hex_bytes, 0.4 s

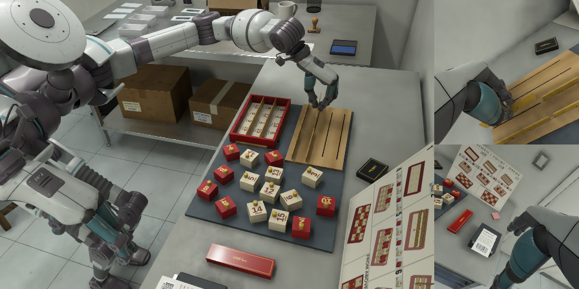R -258 481 345, -1 100 0, 93 1 -36, 119, tips 21 -14 152, 30 130 154, 6 130 155. L 274 682 971, 1 100 -1, -94 1 35, 0, tips 21 -49 153, 33 -68 155, 9 -67 154. Base. Camera 765, -6 65 76, 100 9 0

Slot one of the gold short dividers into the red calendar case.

8008008008008008000008008008008008008008008008007E0A2773F8277F0344FFB800800800800800800800800800800800800
